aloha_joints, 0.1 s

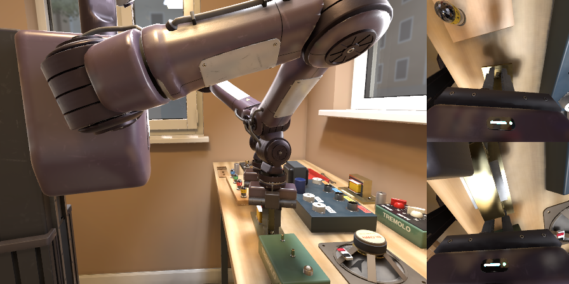R joints 108 22 -122 109 -61 8 115, 423 -81 23, 0 0 -100, 85 -52 0, 15. L joints 108 12 -124 96 -59 14 51, 466 37 23, 0 0 -100, 85 -52 0, 15. Torso joints 685. Base. Camera 120 -562 338, 30 94 -15, 95 -31 -2
[1.877, 0.205, -2.156, 1.667, -1.027, 0.246, 0.892, 0.14, 1.882, 0.388, -2.133, 1.900, -1.068, 0.133, 2.010, 0.14, 0.685, 0.000, 0.000, 0.000]

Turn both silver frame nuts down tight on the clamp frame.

[1.808, 0.245, -2.067, 1.661, -1.118, 0.188, 1.357, 0.14, 1.937, 0.350, -2.206, 1.897, -0.994, 0.170, 1.526, 0.14, 0.685, 0.000, 0.000, 0.000]
